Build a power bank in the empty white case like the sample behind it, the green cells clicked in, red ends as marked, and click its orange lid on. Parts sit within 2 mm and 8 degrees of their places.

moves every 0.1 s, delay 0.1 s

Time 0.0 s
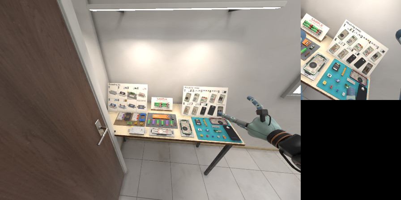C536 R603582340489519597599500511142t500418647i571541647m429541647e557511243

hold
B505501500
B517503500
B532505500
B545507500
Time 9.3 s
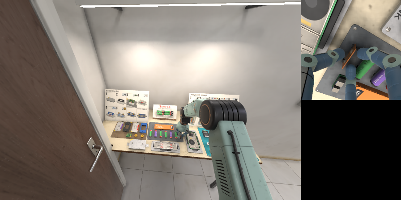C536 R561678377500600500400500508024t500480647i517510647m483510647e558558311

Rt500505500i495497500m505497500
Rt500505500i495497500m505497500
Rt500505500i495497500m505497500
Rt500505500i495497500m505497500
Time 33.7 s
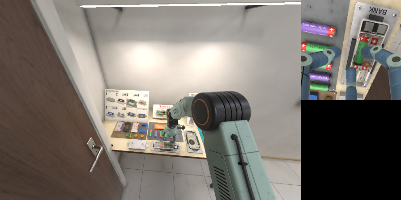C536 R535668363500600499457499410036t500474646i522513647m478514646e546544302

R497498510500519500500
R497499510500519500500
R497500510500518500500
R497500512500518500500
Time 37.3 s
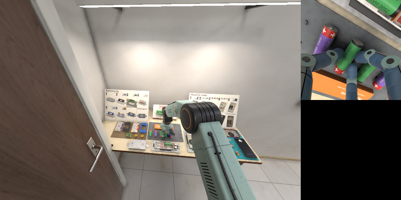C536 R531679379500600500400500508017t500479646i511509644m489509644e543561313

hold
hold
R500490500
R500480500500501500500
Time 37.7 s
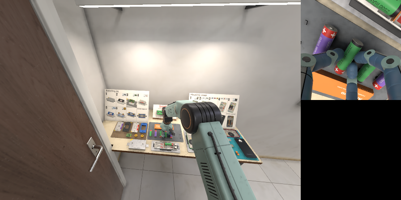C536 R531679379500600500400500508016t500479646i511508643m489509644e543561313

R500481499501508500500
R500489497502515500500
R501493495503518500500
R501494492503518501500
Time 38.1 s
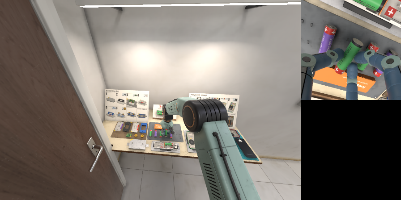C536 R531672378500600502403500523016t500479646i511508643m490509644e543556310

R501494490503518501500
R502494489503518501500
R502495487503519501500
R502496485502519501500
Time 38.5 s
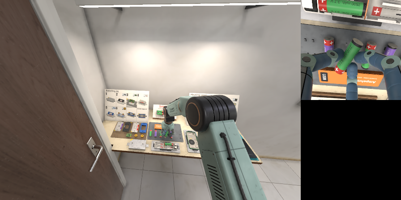C536 R532669374500600507413496549016t500479646i511508643m490509644e544550306

R502497484502518501500
R502498483503518501500
R502499484503518502500
R502499483502518502500
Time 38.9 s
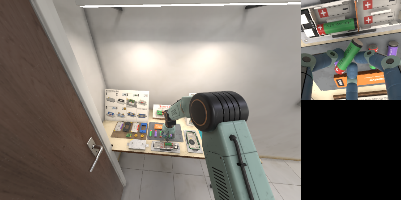C536 R533668367501599511430492571016t500479646i511508643m490509644e544544301

R503499483502518502500
R503500484503518502500
R502501484503518503500
R502502485503519503500
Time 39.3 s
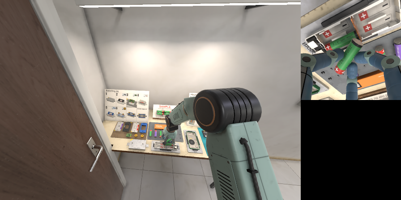C536 R534668360501599516453487587016t500479646i511508643m490509644e544539297

R502502486503518503500
R502502488503518503500
R502503490503518503500
R501504491503518504500
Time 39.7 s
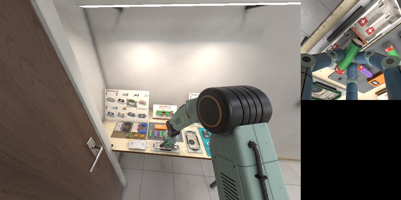C536 R535669354502598520480481596016t500479646i511508643m490509644e545536294

R501505494503518504500
R501505496503517504500
R500503498502511503500
hold
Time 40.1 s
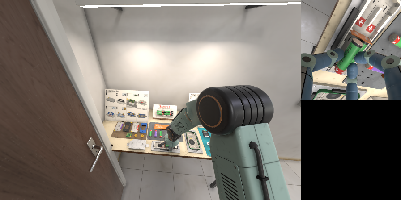C536 R535671352502597524506476597016t500479646i511508643m490509644e544536294

hold
R499500501499501499500
R499502501499502498500
R499504500
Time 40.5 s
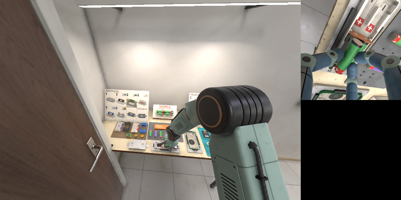C536 R535671352503597524508476597016t500479646i511508643m490509644e544536294

R500505500
R500504500
R500503500
Rt500505498i500498500m499498500
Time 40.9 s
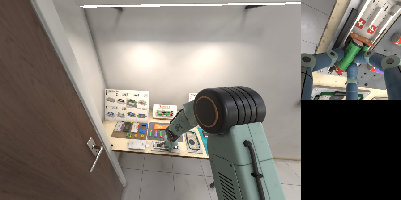C536 R535673352504597523508476597016t500479646i511508643m490509644e543537295

Rt500499500i507502502m493502502
R500500500t500495501i511504503m488504503
Rt500494501i512504503m488504503
hold
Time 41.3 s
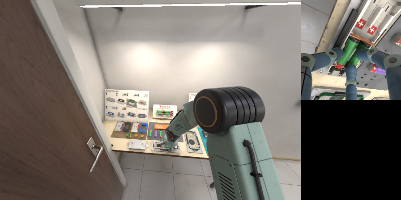C536 R535674352504597523508476597028t500476647i518511646m482511646e543537295

Rt500498500i503502501
Ri501501500m499501500
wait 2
R502497501494500500500
R501494500487500501500
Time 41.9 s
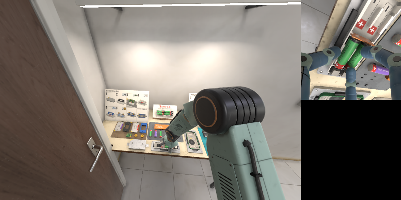C536 R535674352504597523508476597037t500473647i523513647m477514647e543537295

R499495493484499503500
R499498487485498503500
R499503490491499502500
R499508496
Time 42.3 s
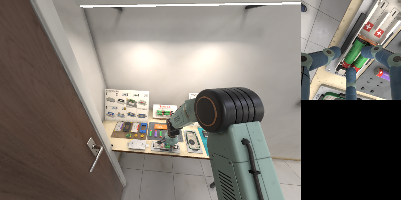C536 R535672349501600503507497600037t500473647i523513647m477514647e545539297

R500510500499500500500
R500511500
R500511500
R500511499
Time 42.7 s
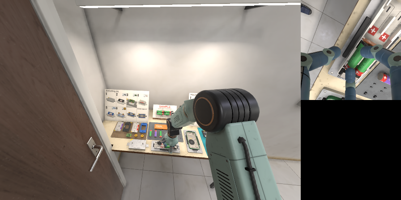C536 R535673349500600501507499600037t500473647i523512645m477512645e545540299

Ri500502502m501502502
hold
R500509499i500503503
R500500499m501503503
R500492499498501500500i500504503
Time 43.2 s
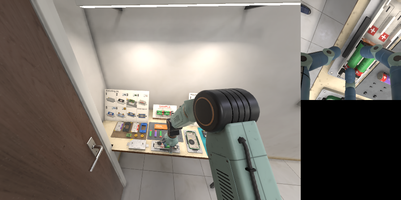C536 R535673348500600501507499600037t500473647i523512646m477513646e545540298

R500489502499508500500
R499490504500515500500i500500499m500499500
R498495506500518500500i500498499m500499499
R497496508500519500500i500498499m500499499
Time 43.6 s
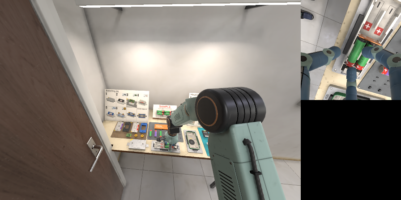C536 R535669349500600500522500597038t500473647i523515648m477514648e545538296

R496497510500519500500
R495497513500518500500
R495498515500518500500
R494498517500519500500
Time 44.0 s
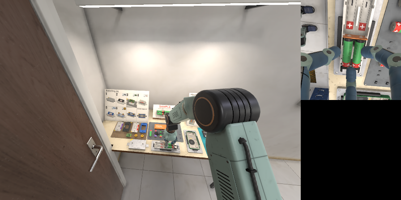C536 R533668354500600500549500587037t500473647i523513647m477514647e544539298

R494499518500519500500
R494499519500518500500
R493500519500518500500
R493501519500518500500
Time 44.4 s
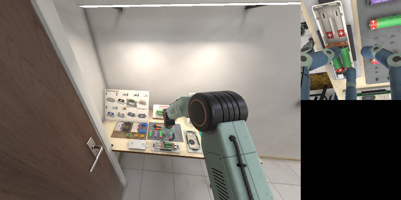C536 R530667362500600499572500570037t500473647i523513647m477514647e543543301

R493501519501518500500
R493501519501519500500
R494502517500519500500
R494503517500518500500
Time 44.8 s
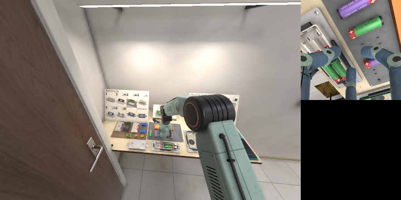C536 R527668370501600499589500546037t500473647i523513647m477514647e541549305

R494503515500518500500
R495503514501518501500
R496504512501518501500
R497505510500519500500
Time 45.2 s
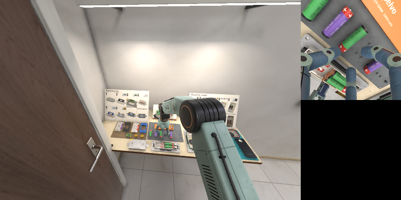C536 R525669377500600499598500520037t500473647i523513647m477514647e540554308

R497506506500518500500
R498506504500517500500
R500504502500511500500
hold
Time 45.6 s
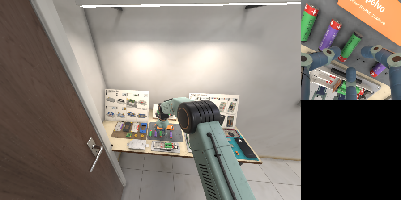C536 R523672379500600499600500494037t500473647i523513647m477514647e539558311

R500500500
hold
R500501500
R500506500
R500512501501500500500
R500514501
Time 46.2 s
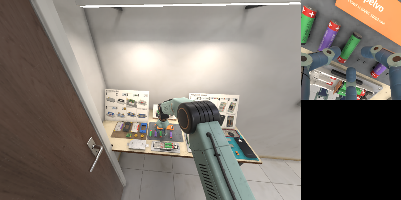C536 R524673380500600499600500493037t500473647i523513647m477514647e539559311

R500513500
R500510500
R500507500
R500504500
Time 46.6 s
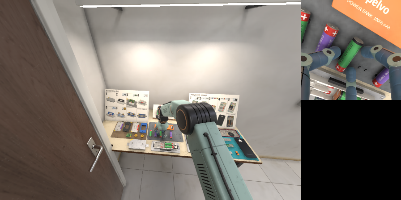C536 R524678380500600500600500493037t500473647i523513647m477514647e539562313

hold
hold
Rt500506500i494496500m506496500
Rt500504500i497498499m502498499
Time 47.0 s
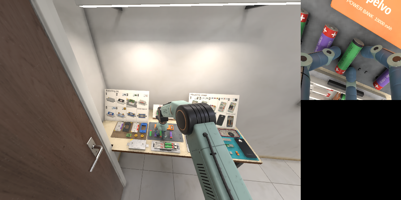C536 R524679380500600500600500493037t500473647i523513647m477514647e539563313

Rt500505498i493496497m507496497
Rt500505500i495497500m505497500
Ri497498501m503498501
Rt500498501i497498501m502498501
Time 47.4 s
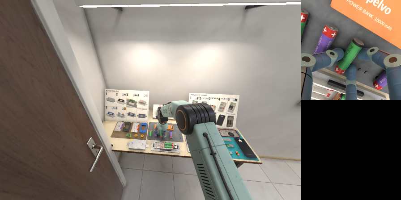C536 R524679380500600500600500493024t500479647i517510646m483510646e539563313

Rt500502499i499499499m501499499
Rt500506498i495496497m505496497
Rt500509496i491494495m509494495
R500500500t500511496i489493495m511493495
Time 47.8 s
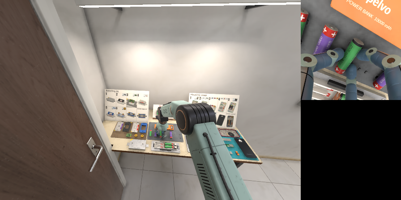C536 R524679380500600500600500493021t500479647i515510646m485510646e539563313

Rt500510496i491493495
Rm506494496
hold
hold
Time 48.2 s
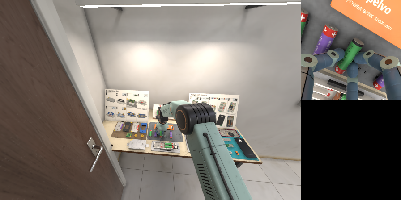C536 R524679380500600500600500493014t500480647i509509644m491509644e539563313

R500489500
R500480500500498500500
R500482499500492500500
R499489498500485500500
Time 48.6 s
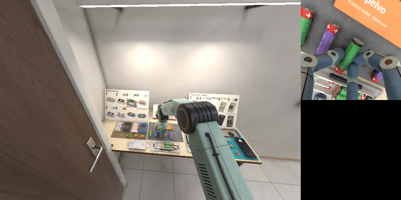C536 R524674380500600500600500496014t500480647i509509644m491509643e539560312

R499493496500482500500
R499494495500482500500
R498494493500482500500
R497495492499481500500
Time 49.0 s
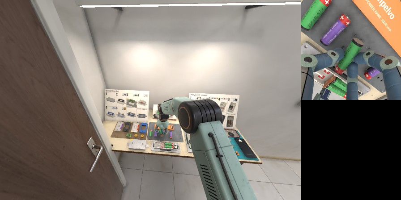C536 R523671378500600500597500522014t500480647i509508644m491508643e539557310

R497496490499481500500
R497497489500482500500
R497497488500482500500
R497498488500482500500
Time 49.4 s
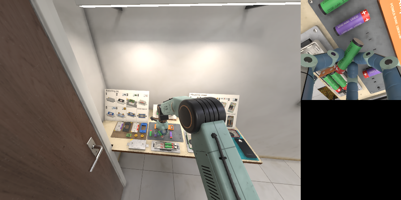C536 R522669373500600500587500549014t500480647i509508644m491508643e539553307

R496499488500481500500
R496499487500481500500
R496499488500482500500
R497500488500482500500
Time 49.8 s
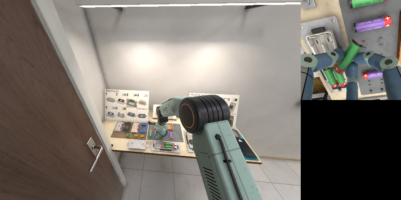C536 R520668368500600500570500572014t500480647i509508644m491508643e538549305

R497501488500482500500
R497502489500482500500
R497503490499481500500
R497503491499481500500
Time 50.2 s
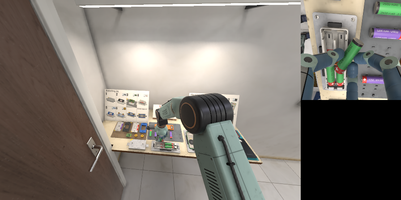C536 R519669363500600500547500588014t500480647i509508644m491508643e537547302

R498503492500482500500
R499503494500482500500
R499504496500481500500
R499505497500483500500
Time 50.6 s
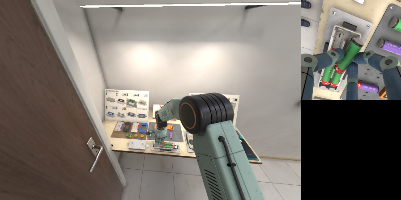C536 R518671360500600499520501598014t500480647i509508644m491508643e537546302

R500503499500490500500
hold
hold
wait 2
R501501501
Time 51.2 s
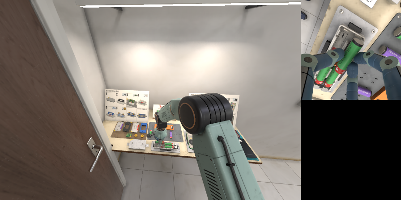C536 R518672359500600499507501600014t500480647i509508644m491508643e537546302

R501504501
R500506501
R500506500
R500505500i497495498m503495498
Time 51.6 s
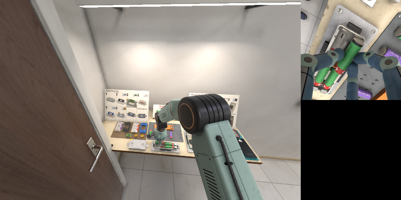C536 R518674360500600499508501600014t500480647i509508644m491508643e536547303

R500503500t500506497i501497499m499497499
R500501500t500499499i508501502m491501502
Rt500494500i513504503m487504503
Rt500494500i513505503m486505503
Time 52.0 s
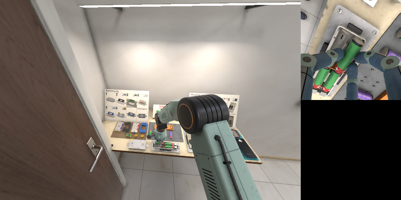C536 R518675359500600499508501600019t500478647i513509645m487509644e536548303

Rm491504502
Rt500499500m496502501
Ri501500500m499500500
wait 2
R500495500
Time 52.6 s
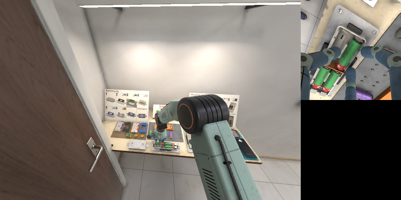C536 R518675359500600499508501600037t500474647i523513647m477513647e536548303

R500490498
R499492490
R498498483500500499500
R498503488
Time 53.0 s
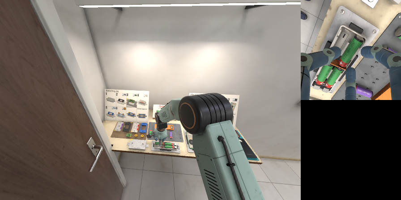C536 R518672358500600499507501600037t500474647i523513647m477513647e537546301

R499507496
R500510500
R500511500
R500511499i500501501
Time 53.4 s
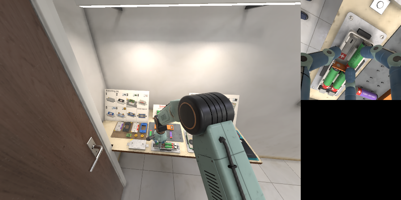C536 R518673355500600500507500600036t500474647i523512646m477512646e536545301

Rm501502502
Ri500502502m501503502
hold
R500509499i500503502
R500500499m501503503
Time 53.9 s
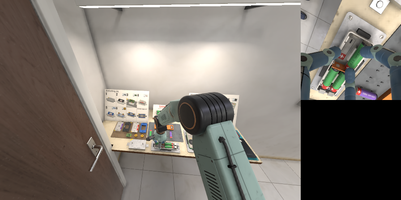C536 R517673355500600501508499600036t500474647i523512645m476512645e536545301

R500492500498498500500i500503503m501503503
R499489502499492500500
R498491503500485500500i500499500m500499499
R497494505500482500500i500498499
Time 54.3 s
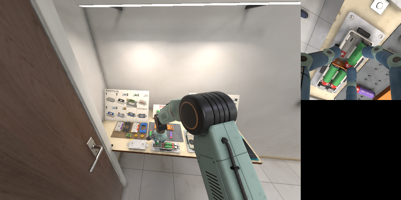C537 R517671355501600500502500600038t500474647i523515648m477515648e536543299

R495496507500482500500
R494497509500482500500i500499499
R493497511500482500500
R492498513500482500500
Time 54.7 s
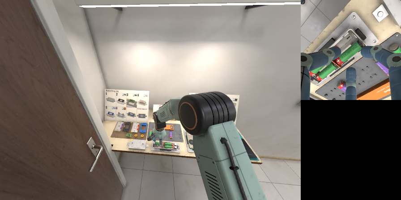C536 R515669358500600500475500597037t500474647i523513647m477514647e536544300

R491498514500482500500
R490499515500481500500
R489499515500482500500
R489500516500482500500
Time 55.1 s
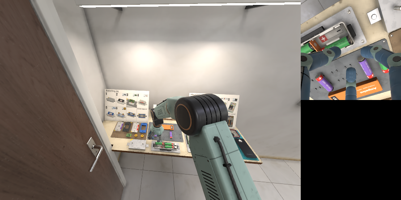C536 R512668364500600500448500586037t500474647i523513647m477514647e534547302

R489500516500482500500
R489501516500482500500
R489502516500481500500
R490503515500481500500
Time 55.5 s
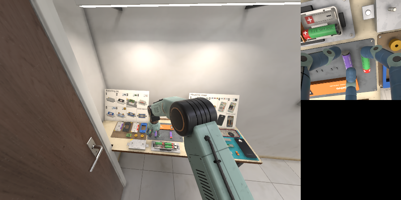C536 R507668371500600500427501568037t500474647i523513647m477514647e531553306

R491503514501482500500
R492503513501483501500
R493503512500482501500
R494504510500482500500
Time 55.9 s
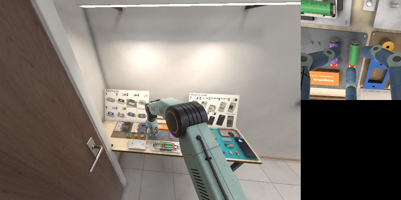C536 R502669377500600500411500545037t500474647i523513647m477514647e529559309

R494505509501482500500
R496506506501482500500
R498505503500483500500
R499504501500489500500
